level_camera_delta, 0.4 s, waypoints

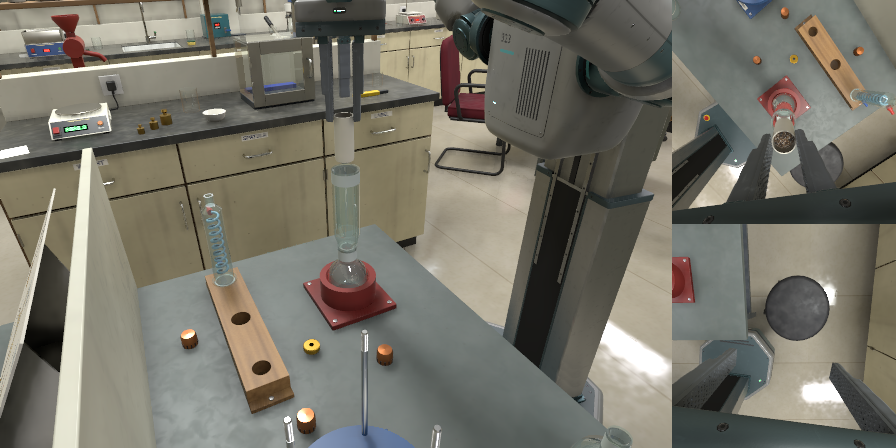R -8 245 1115, 0 100 0, -28 0 96, 128. L 6 198 709, 0 100 0, -100 0 7, 32. Base. Camera 1381, -2 50 87, 100 3 0

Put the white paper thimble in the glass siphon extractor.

R500500500500500500500 L500533501500500500496 B500500500
